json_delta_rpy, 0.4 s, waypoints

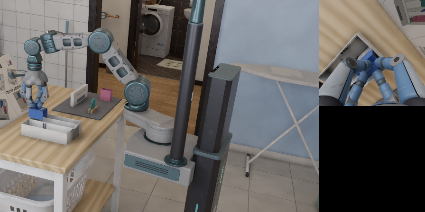R 647 91 131, 0 0 -100, 13 -99 0, 9, tips 0 -13 158, 22 0 158, 0 15 158, -21 0 158. Base. Camera -381 1388 797, 30 -88 -36, -93 -36 11

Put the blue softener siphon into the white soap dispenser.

{"arm": {"position": {"x": 0.0, "y": -2.1, "z": -3.0}, "rotation": {"roll": -0.2, "pitch": 0.3, "yaw": -0.4}, "grip": 0.00, "thumb": {"thumb_x": 0.0, "thumb_y": 2.1, "thumb_z": -0.9}, "index": {"index_x": -4.3, "index_y": 0.0, "index_z": -1.3}, "middle": {"middle_x": 0.0, "middle_y": -4.9, "middle_z": -2.4}, "ring": {"ring_x": 4.3, "ring_y": 0.0, "ring_z": -1.5}}}
